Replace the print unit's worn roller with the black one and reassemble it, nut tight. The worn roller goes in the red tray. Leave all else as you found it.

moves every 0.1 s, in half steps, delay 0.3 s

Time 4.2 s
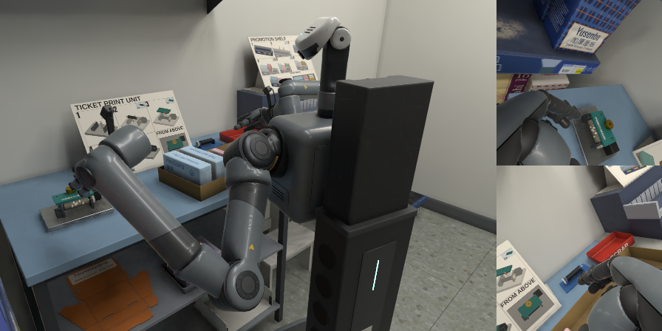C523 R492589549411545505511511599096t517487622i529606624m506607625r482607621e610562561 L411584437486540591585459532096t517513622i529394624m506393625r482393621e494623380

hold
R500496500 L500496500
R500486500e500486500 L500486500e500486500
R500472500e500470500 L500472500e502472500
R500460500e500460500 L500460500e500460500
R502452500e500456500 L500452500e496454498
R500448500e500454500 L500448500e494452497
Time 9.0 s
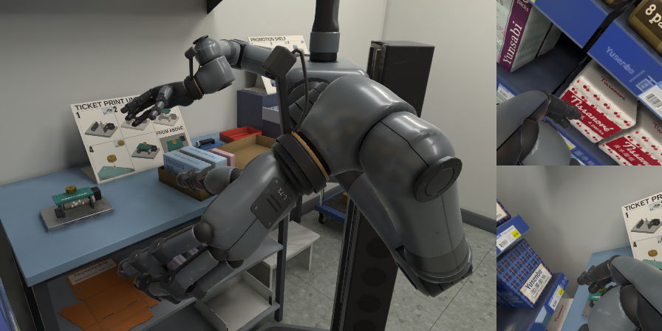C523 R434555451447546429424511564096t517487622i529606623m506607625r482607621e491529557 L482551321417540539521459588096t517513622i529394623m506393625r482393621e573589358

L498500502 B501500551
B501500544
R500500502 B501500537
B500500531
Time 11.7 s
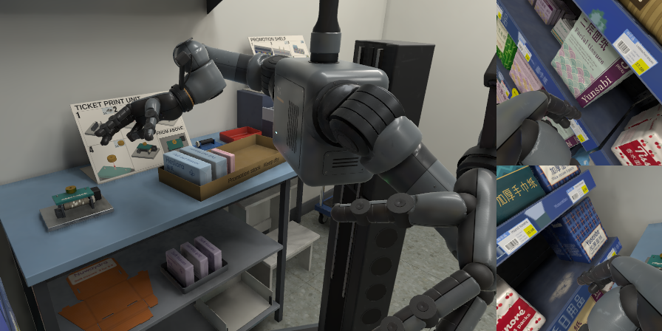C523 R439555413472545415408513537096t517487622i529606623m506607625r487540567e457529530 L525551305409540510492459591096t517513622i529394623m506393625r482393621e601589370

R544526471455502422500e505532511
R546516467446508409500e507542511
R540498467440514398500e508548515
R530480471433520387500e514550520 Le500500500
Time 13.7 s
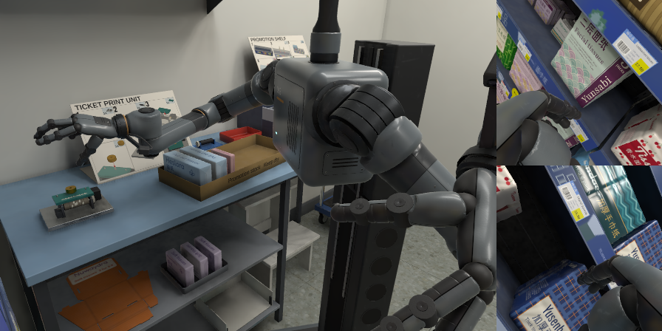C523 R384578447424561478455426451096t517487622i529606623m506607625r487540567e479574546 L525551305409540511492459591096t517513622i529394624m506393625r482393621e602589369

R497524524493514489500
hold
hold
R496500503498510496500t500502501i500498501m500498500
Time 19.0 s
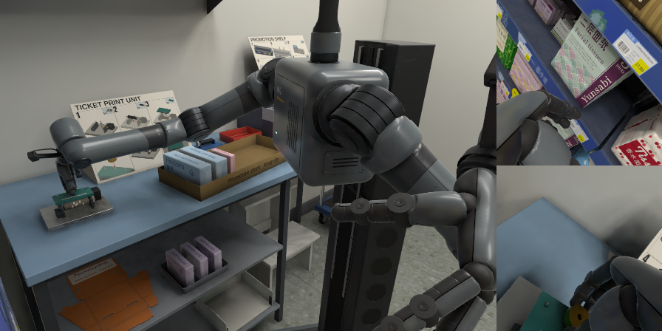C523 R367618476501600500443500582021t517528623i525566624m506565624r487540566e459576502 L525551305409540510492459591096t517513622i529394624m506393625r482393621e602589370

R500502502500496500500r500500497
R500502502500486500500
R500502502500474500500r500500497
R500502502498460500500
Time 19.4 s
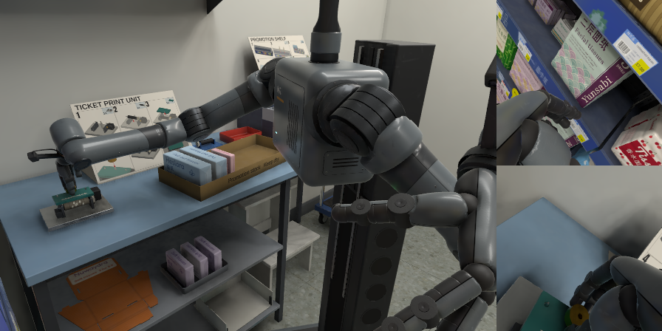C523 R367618476500600500443500582020t517529623i525566624m506565624r487540562e459576502 L525551304409540510492459591096t517513622i529394623m506393625r482393621e602589370

R500502502498448498500
R500504502498434498500r500501498e520504569
R500504502498420498500
R500504502498410498500
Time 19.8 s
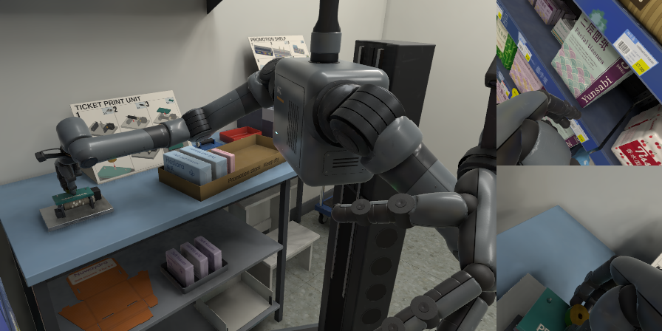C523 R367618476500600500429500570020t516530623i525566624m506566624r487540559e461578508 L525551304409540511492458591096t517513622i529394623m506393625r482393621e602589370

R500504500498420500500r500502499
R498504500498456500500 L500500500
R498504500
hold
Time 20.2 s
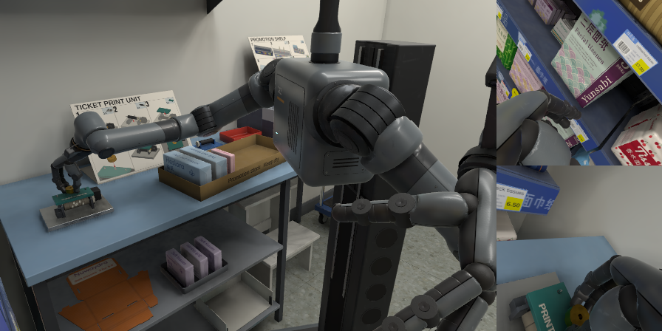C523 R367618476501600500402501520020t516529623i525566624m506565624r487541557e465578523 L525551305409540511492459591096t517513622i529394623m506393625r482393621e602589370

hold
Rt504526491i499487496m500487495
Rt501505499i500498499m500498499
Rt500499500i500501500m500501500
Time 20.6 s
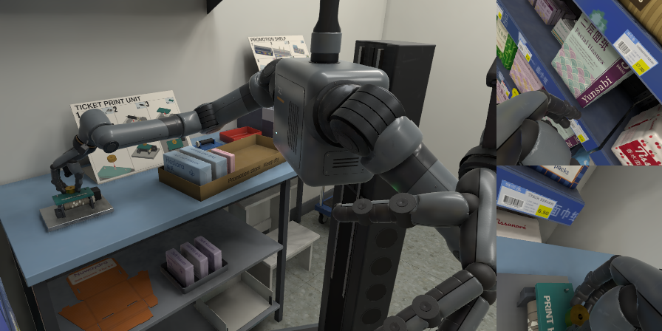C523 R367618476500600500400500501020t516529623i525566624m506565624r486543556e467578527 L525551304409540511492459591096t517513622i529394623m506393625r482393621e602589370

Rt500499500i500502500m500502500
Rt500499499i500502500m500502500
R500504500500498500500t500499499i500503500m500502500
Rt501492499i501508500m500507500r500499503
R500504502t501491500i501511500m500508500r500498506 L496500502
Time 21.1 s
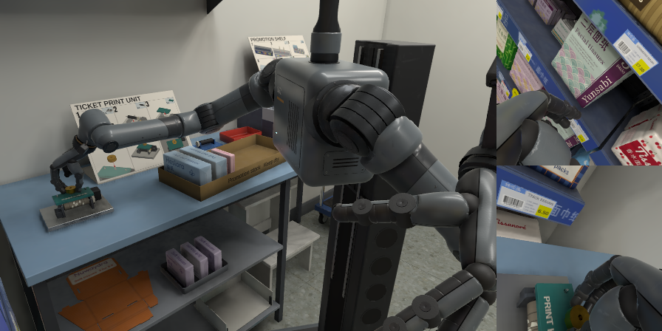C523 R367618476500600500400500501024t515526624i525567624m506568624r486543556e467577527 L525551304409540510492459591096t517513622i529394624m506393625r482393621e602589370

Ri501512500m500505500r500498507
Rt501498501i501510501m500501500r500498506 L498500500
Rr500499505
Rt500502500i500499501
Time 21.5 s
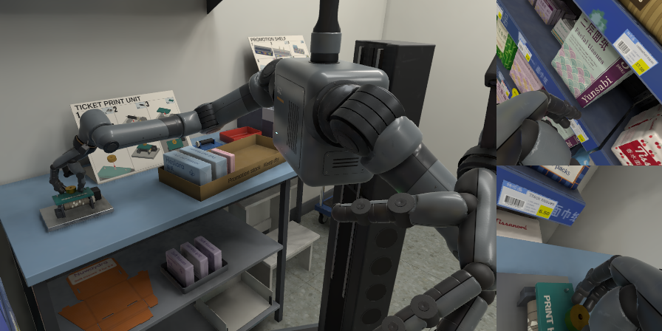C523 R367618476500600500400500500039t516519623i526574624m506575624r487541560e467578527 L525551305409540510492459591096t517513622i529394624m506393625r482393621e602589370

Rt501508499i500496500m500497499
Rt501517497i499491499m500493498r500501498
Rt502525494i499487498m500489497r500500497
R502504500t499495501i500497500m500502501r500500501
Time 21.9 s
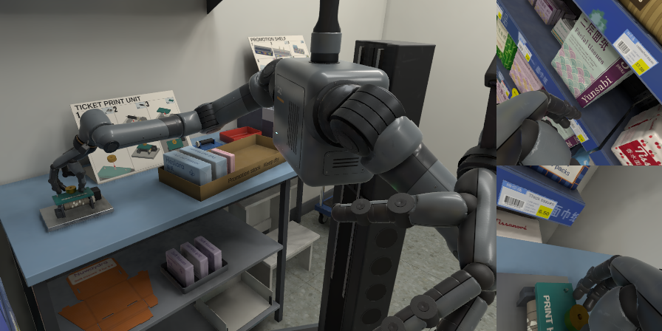C523 R367618476499600500400499500042t517519623i527580625m506574624r487540566e467578527 L525551305409540510492459591096t517513622i529394623m506393625r482393621e602589370

Rt499490502i500501501m500506502
Rt499487502m500507502
Rt500490501i500503501m500503501
Rt500493500
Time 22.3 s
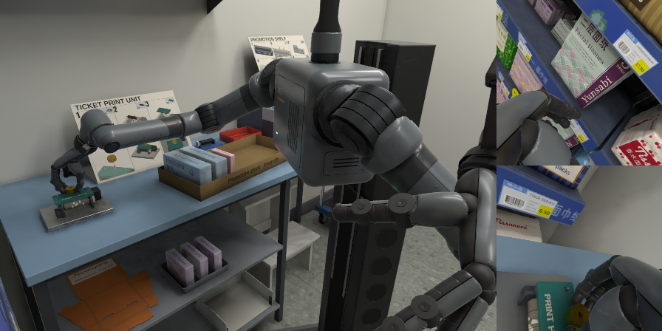C523 R367618476500600500400500500024t517529622i526570624m506568623r487540564e467578527 L525551305409540510492459591096t517513622i529394623m506393625r482393621e602589370

Ri500503501 L502500500
Rt500501500
Rt500504500i500503500
hold
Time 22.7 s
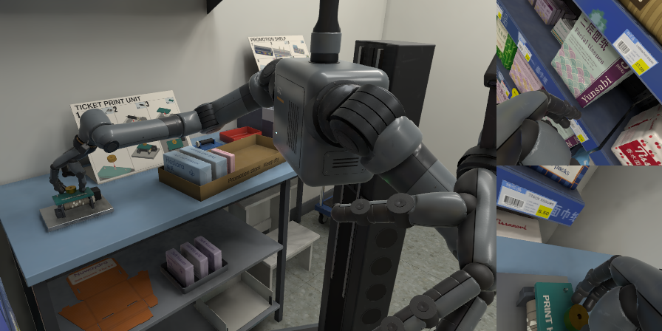C523 R367618476500600500400500500042t516515624i526573625m506575625r487540567e467577527 L525551305409540510492459591096t517513622i529394623m506393625r482393621e602589370

R503504494t500503500
R508502483500502498500
R514502469t500502500
R513502459
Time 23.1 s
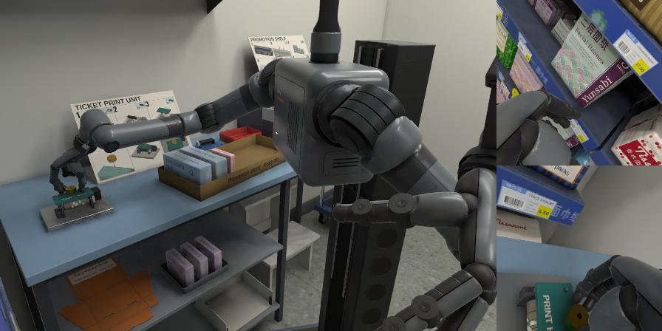C523 R367618476500600500400500500040t516518624i526574625m506575625r487540567e467578527 L525551305409540510492459591096t517513622i529394623m506393625r482393621e602589370

R519502462t500501500m500498499
R537502476i500499500m500496499e509506511
R544502499
R533502524i500498500m500499500 L500498502
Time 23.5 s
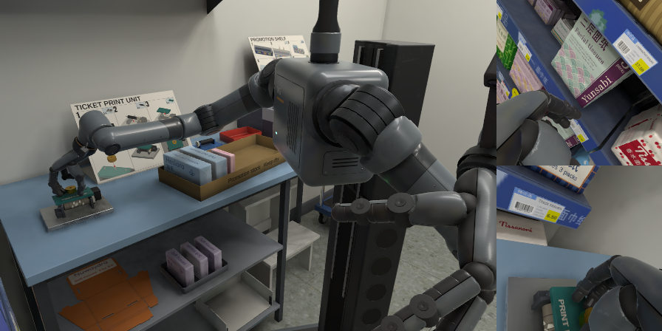C523 R369618470500600500400500501040t516520624i526576625m506576625r487540567e467578525 L525551305409540510492459591096t517513622i529394623m506393625r482393621e602589370

R517502542i500498500
R505504557
R499504572 L499498506
R494508584m500500501 L497494512
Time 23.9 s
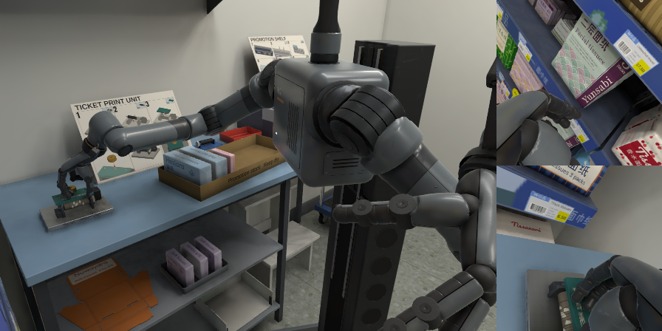C523 R377617469500600499400500499039t517520624i526575625m506577625r487540567e470580529 L525551304409540510492458591096t517513622i529394624m506393625r482393621e602589370

R480514564498506496500m500507503 L490494513
R456512531m500503501 L492498503
R449504490i500503500 L499502494
R466502462 L507504491
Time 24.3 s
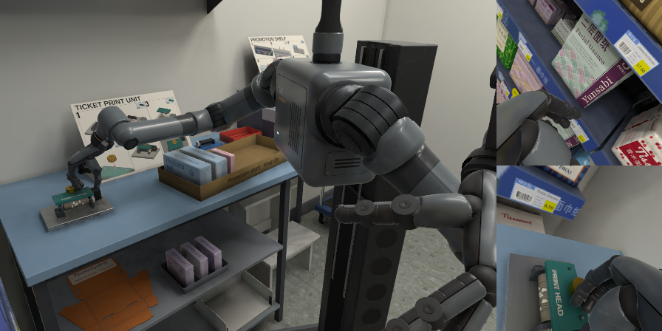C523 R378617482499600500400499500034t516520624i526569624m506572625r487540567e474579536 L525550305409539511493459591096t517513622i529394623m506393625r482393621e602589369

R484496452 L510502497
R495496445498498502500
R497498439t508509499i500496499
R503498428t510511499i499493499e487500472
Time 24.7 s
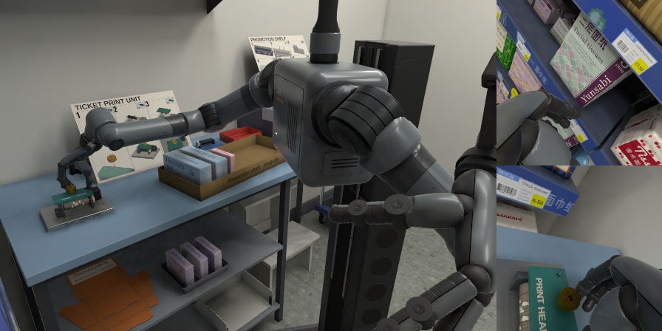C523 R369618481501600501400501502045t512514624i526577625m506574625r487540567e470578531 L525551304409540511493458591096t517513622i529394623m506393625r482393621e601589369

R520500432t505506499i499487499e496502485 L501506488
R546500453i498483499
R556500485t499500500i498480498m500499499 L506500499
R547500514t498498501i498475498 L504498502
